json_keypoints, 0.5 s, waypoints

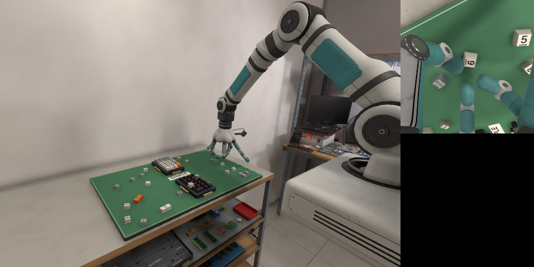R 622 -53 43, 0 0 -100, -24 97 0, 23, tips 0 -19 133, 111 -36 131, 11 15 132, -11 16 133, -111 -36 131. Base. Camera -27 583 415, 76 -58 -27, -60 -80 4
{"arm": {"points": [621.9, -52.5, 162.5, 626.7, -73.5, 42.5, 616.4, -32.1, 42.5], "thumb": [0.0, -19.4, 132.9], "index": [110.7, -35.8, 131.2], "middle": [11.4, 15.4, 132.4], "ring": [-11.5, 15.6, 133.0], "little": [-110.7, -35.6, 131.3]}, "base": [0.0, 0.0, 0.000]}

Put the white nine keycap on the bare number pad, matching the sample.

{"arm": {"points": [617.8, -53.0, 135.2, 622.9, -72.8, 15.2, 613.1, -33.2, 15.2], "thumb": [0.0, -17.4, 132.9], "index": [112.7, -36.8, 129.2], "middle": [10.4, 14.4, 133.4], "ring": [-10.5, 13.6, 133.0], "little": [-112.7, -36.6, 129.3]}}
